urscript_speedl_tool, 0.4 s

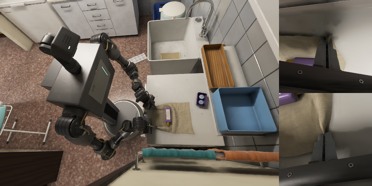R -10 1026 150, 48 88 -1, -2 0 -100, 2. L -1 1026 313, 43 88 -19, 39 1 92, 2. Base. Camera 1042, -11 91 40, 99 12 0

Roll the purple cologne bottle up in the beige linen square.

speedl(in_tool([0.008, -0.001, -0.008, 0.00, 0.00, 0.00]), a=5) # right
rq_move(247) # right
speedl(in_tool([-0.009, 0.002, -0.010, -0.01, 0.00, 0.01]), a=5) # left
rq_move(247) # left
set_base([0.000, 0.000, 0.000])
